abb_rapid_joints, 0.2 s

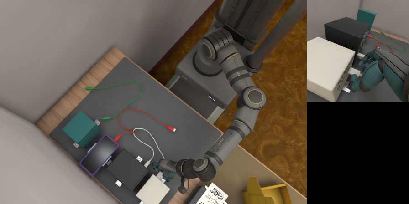R joints -71 87 -92 75 51 68 106, 588 146 53, 50 2 -87, -5 -100 -5, 15, tips 14 20 90, 14 58 92, 5 37 62. Torso joints 515. Base. Camera 649 143 1158, -24 -18 -96, -64 77 1
MoveAbsJ [-70.9,87.4,-92.4,74.8,51.4,68.3,106.4], vmax, fine, tool0;
g_MoveTo 14.7;
Set_thumb [14.0,20.4,90.3];
Set_index [14.0,58.4,91.8];
Set_middle [4.7,36.9,62.3];
Set_torso [515.2];
Set_base [0.0,0.0,0.0];

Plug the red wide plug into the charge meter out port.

MoveAbsJ [-75.4,84.9,-92.3,83.2,53.1,63.7,95.2], vmax, fine, tool0;
g_MoveTo 17.4;
Set_thumb [13.9,18.5,90.4];
Set_index [14.1,60.1,91.8];
Set_middle [4.6,37.1,62.5];
Set_torso [517.7];
